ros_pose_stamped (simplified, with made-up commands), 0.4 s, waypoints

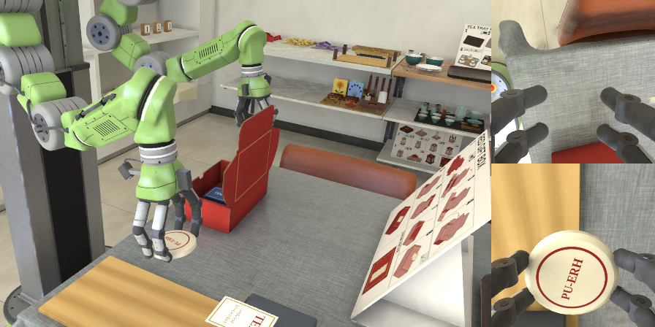R 571 -293 110, 17 -1 -99, -4 100 -1, 68, tips 19 -43 146, 18 41 146, -18 40 146, -18 -43 147. L 450 271 127, 17 1 -98, 98 -11 17, 44, tips 18 30 147, 18 -30 147, -18 -30 147, -18 30 147. Base. Camera 948 -791 551, -40 81 -42, 88 47 6
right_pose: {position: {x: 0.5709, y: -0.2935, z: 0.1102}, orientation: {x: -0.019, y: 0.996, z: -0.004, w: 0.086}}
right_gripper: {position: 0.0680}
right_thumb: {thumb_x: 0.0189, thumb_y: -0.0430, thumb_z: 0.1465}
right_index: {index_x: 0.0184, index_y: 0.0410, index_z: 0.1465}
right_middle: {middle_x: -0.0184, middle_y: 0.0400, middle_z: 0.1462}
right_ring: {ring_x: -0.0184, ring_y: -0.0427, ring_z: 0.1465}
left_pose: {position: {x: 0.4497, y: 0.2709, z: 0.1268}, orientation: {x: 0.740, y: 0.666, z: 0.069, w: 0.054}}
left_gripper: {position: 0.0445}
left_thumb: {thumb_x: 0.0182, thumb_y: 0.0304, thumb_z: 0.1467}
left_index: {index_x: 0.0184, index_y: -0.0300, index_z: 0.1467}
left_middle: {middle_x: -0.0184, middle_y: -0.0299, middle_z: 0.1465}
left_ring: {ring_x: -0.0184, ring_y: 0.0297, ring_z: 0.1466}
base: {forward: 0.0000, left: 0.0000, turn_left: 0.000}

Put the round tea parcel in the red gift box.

right_pose: {position: {x: 0.5034, y: -0.1789, z: 0.1143}, orientation: {x: -0.019, y: 0.997, z: 0.001, w: 0.081}}
right_gripper: {position: 0.0535}
right_thumb: {thumb_x: 0.0186, thumb_y: -0.0250, thumb_z: 0.1444}
right_index: {index_x: 0.0184, index_y: 0.0145, index_z: 0.1416}
right_middle: {middle_x: -0.0184, middle_y: 0.0147, middle_z: 0.1414}
right_ring: {ring_x: -0.0184, ring_y: -0.0148, ring_z: 0.1415}
left_pose: {position: {x: 0.4496, y: 0.2708, z: 0.1269}, orientation: {x: 0.740, y: 0.666, z: 0.069, w: 0.054}}
left_gripper: {position: 0.0451}
left_thumb: {thumb_x: 0.0182, thumb_y: 0.0302, thumb_z: 0.1467}
left_index: {index_x: 0.0184, index_y: -0.0304, index_z: 0.1468}
left_middle: {middle_x: -0.0184, middle_y: -0.0297, middle_z: 0.1464}
left_ring: {ring_x: -0.0184, ring_y: 0.0295, ring_z: 0.1469}
base: {forward: 0.0000, left: -0.0001, turn_left: 0.000}
